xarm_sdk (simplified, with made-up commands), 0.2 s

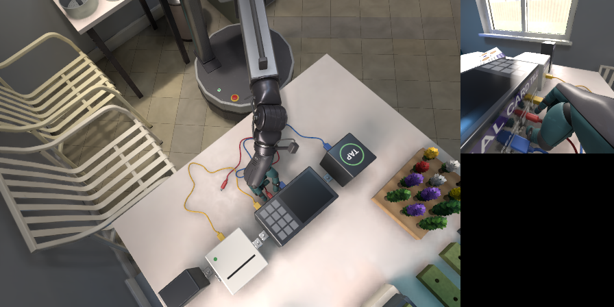R 876 -375 47, 55 10 -83, 18 -98 0, 10, tips 15 27 122, 15 69 123, 6 35 82, -8 30 75, -18 32 67. Base. Camera 1014 -484 906, -34 8 -94, 49 87 -10
arm.set_servo_cartesian([875.5, -375.2, 46.6, 179.9, -34.0, 10.3])
arm.set_gripper_position(94)
arm.move_thumb(15.0, 27.0, 122.2)
arm.move_index(14.8, 69.4, 123.0)
arm.move_middle(6.4, 35.1, 81.5)
arm.move_ring(-8.4, 30.2, 74.8)
arm.move_little(-17.9, 31.6, 66.9)
base.move(0.0, 0.0, 0.0)

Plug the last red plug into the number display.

arm.set_servo_cartesian([876.0, -377.2, 46.7, 179.9, -34.0, 10.3])
arm.set_gripper_position(83)
arm.move_thumb(15.0, 26.8, 122.1)
arm.move_index(14.8, 68.2, 122.9)
arm.move_middle(6.3, 35.5, 83.7)
arm.move_ring(-8.5, 30.9, 77.1)
arm.move_little(-17.9, 32.6, 68.9)
